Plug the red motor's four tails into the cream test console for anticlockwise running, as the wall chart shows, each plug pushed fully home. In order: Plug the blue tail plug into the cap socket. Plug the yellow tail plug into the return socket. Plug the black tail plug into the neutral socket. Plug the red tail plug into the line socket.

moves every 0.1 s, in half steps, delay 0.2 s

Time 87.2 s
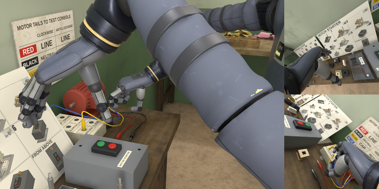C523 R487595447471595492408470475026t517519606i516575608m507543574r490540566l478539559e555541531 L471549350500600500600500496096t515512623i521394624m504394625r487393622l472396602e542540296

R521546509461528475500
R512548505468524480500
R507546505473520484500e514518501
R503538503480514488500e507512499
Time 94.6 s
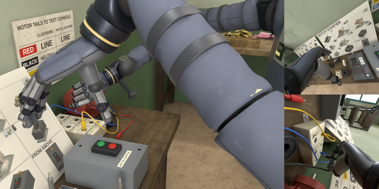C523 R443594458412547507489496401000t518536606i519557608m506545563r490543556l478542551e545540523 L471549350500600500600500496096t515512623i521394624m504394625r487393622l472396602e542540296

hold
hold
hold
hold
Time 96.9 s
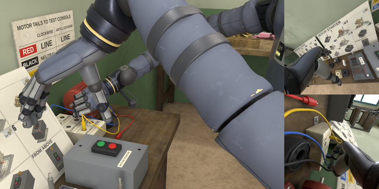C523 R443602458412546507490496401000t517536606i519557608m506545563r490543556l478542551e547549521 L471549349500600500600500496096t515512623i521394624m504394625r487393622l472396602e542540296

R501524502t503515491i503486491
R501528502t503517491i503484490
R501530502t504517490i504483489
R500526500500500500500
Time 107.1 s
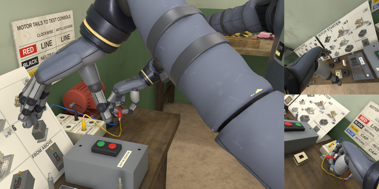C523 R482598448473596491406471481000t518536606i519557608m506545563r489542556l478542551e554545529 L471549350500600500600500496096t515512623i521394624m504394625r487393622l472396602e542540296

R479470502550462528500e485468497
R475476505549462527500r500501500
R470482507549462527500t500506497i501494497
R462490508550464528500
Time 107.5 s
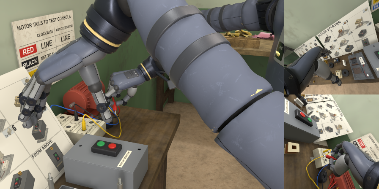C523 R477590449452586515424467444000t518536606i519557608m506545563r489542556l478542551e550539528 L471549350500600500600500497096t515512623i521394624m504394625r487393622l472396602e542540296

R458496509549464527500i501493497
R455500512548466525500t501508496i502492496
R452506514541470523500t501509495i502491495e487486490
R455512515531474518500t501510495i502490494
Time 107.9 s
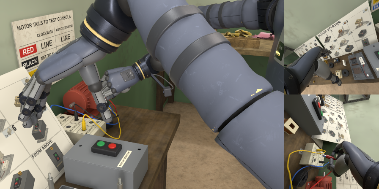C523 R468587451430566528449480416000t518536606i518557608m506545563r490543556l478542551e548535527 L471549350500600500600500496096t515512623i521394624m504394625r487393622l472396602e542540296

R463524513520484512500t501509496i501491495
R476536509510492505500t500505497i500494497
R488536505t500504498i501495498
R497526503500500500500
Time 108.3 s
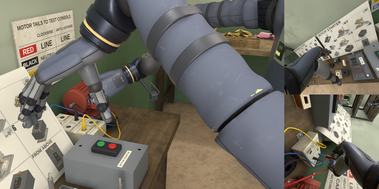C523 R458589454417548527467497406000t518536606i519557608m506545563r490543556l478542551e546533525 L471549350500600500600500496096t515512623i521394624m504394625r487393622l472396602e542540296

R500512500
R500504500i501496497
hold
hold
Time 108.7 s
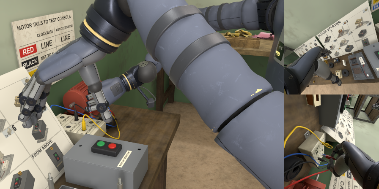C523 R456595454416547527468498405000t518535606i519557608m506545563r490543556l478542551e545537524 L471549350500600500600500496096t515512623i521394624m504394625r487393622l472396602e542540296

R502512499501500502500t501506497i501495497
R500524497t501508496i501493496
R500524497
R500518497i501492496
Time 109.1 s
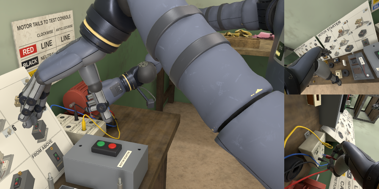C523 R456596454416547527468498405001t518536606i519557608m506545563r490543556l478542551e545538524 L471549350500600500600500496096t515512623i521394624m504394625r487393622l472396602e542540296

R502514499
R501510502
R498510501
R500512500
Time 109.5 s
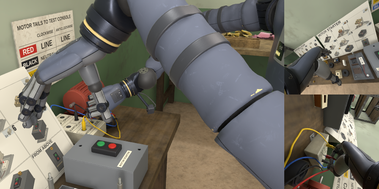C523 R456600454416547527468498405000t518536606i518557608m506545563r490543556l478542551e545542523 L471549350500600500600500496096t515512623i521394624m504394625r487393622l472396602e542540296

R500512500
R501516502t501509495i502491495
R501520502t501511495i502490494e500508497
R500522500t502513494i503488493e498508494
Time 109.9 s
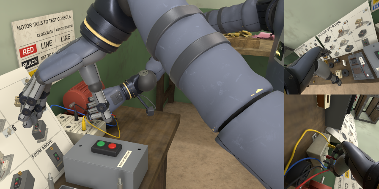C523 R456602454416546527468498405000t518536606i518557608m506545563r490543556l478542551e546543522 L471549350500600500600500496096t515512623i521394624m504394625r487393622l472396602e542540296

R500524500t502514493i503486492e498510494
R501528502t503516492i503485491
R501530502t504517490i503483489
R501530502i504483489
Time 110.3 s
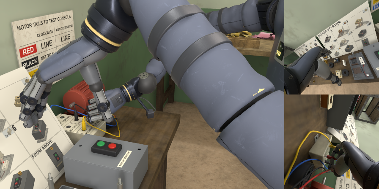C523 R456604454415546527468498405000t515536605i518557608m506545563r490543556l478542551e545544521 L472548349500600500600500496096t515512623i521394624m504394625r487393622l472396602e542540296

hold
Rt506516491
hold
hold
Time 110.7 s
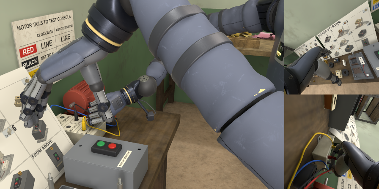C523 R456606454415546527468497405000t513537605i518557608m506545563r490543556l478542551e546546521 L472548349500600500600500496096t515512623i521394624m504394625r487393622l472396602e542541296

R501508502
R501502502
R500496500
R500492500
R500492500t505515492i503485490
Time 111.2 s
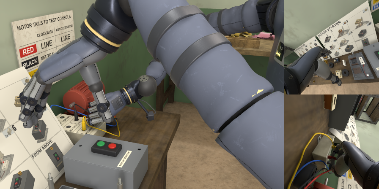C523 R456606454416546527468498405000t514537605i518557608m506545563r490543556l478542551e546546521 L471549349500600500600500497096t515512623i521394624m504394625r487393622l472396602e542541297

R500492500t504513493i503487492
Rt504515492i503485491
Rt503517490i503484489
R500496500
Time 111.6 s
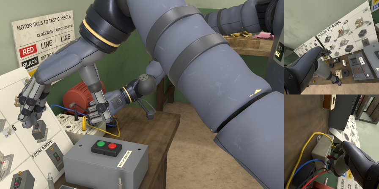C523 R456606454416547527468498405000t516536606i519557608m506545563r490543556l478542551e546545521 L471549350500600500600500497096t515512623i521394624m504394625r487393622l472396602e542541297

R500500500t502512493i502488492m500500503r500499502l500499501
R500502500t501503498i500498497m500499506r500499504l501497503
Rt501496501i498505499m500499510r501496507l501498507
R504506499t500494502i495506499m500499509r500498508
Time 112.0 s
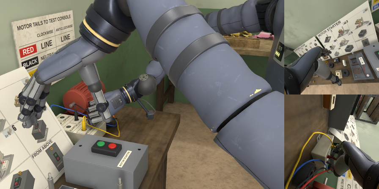C523 R456605454416546527468498405000t517536606i520557609m506545563r490543556l478542551e546545521 L471549350500600500600500496096t515512623i521394624m504394625r487393622l472396602e542540297

R509498498t501493503i497506500l500500505
R515490496t500496500i499503500l500500502
R520480493t500499499l500500501
R525472492t500501499i500499500r500500501
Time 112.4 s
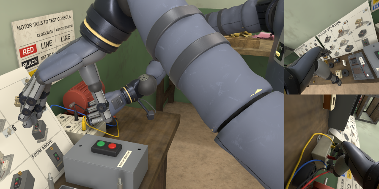C523 R457605454416546527468498405007t518531607i518563608m506543574r490540565l479539558e546545522 L471549350500600500600500496096t515512623i521394624m504394625r487393622l472396602e542541297

R529468494500500497500
R530462493499500496500t499496500i499504500
R542456491498500491500t498488501i498513500e504456517
R553448489497500487500t498484503i498516503
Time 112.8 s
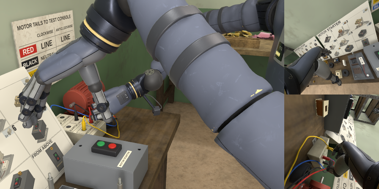C523 R462600452416547527468498405008t518531607i518563608m506543574r490540566l478539559e547542524 L471549350500600500600500496096t515512623i521394624m504394625r487393622l472396602e542541297

R563442488496500483500
R568442490495500481500t499493502i499506502
R563446491496500480500
R558454491496500480500
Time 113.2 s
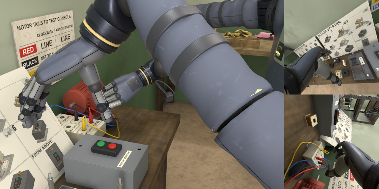C523 R473589450420555526468499405030t516516609i516578610m506543574r490540566l478539559e549532528 L471549350500600500600500496096t515512623i521394624m504394625r487393622l472396602e542540296

R550462492496500483500
R540468495497500487500e509466511
R530474495497500490500e507470505 Le498498501
R523482496498502491500
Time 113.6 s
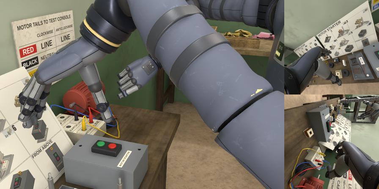C523 R486580448429566524468500405033t515514610i515580611m506543574r490540566l478539559e552523532 L471549350500600500600500496096t515512623i521394624m504394625r487393622l472396602e542540296

R513492500
hold
R500500500
hold
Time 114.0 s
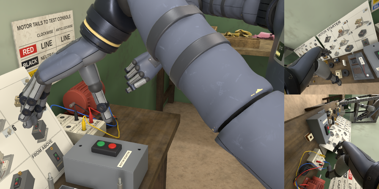C523 R491576447433570523468500405033t515514610i515580611m506543574r490540566l478539559e553518533 L471549350500600500600500496096t515512623i521394624m504394625r487393622l472396602e542540296

hold
hold
hold
hold
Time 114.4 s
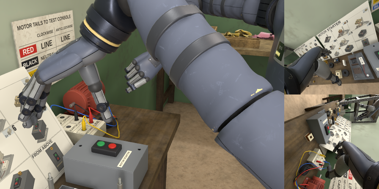C523 R491576447433570523468500405033t515514610i515580611m506543574r490540566l478539559e553518533 L471549350500600500600500496096t515512623i521394624m504394625r487393622l472396602e542540296

hold
hold
hold
hold
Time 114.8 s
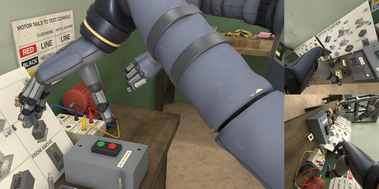C523 R491576447433570523468500405033t515514610i515580611m506543574r490540566l478539559e553518533 L471549350500600500600500496096t515512623i521394624m504394625r487393622l472396602e542540296

done
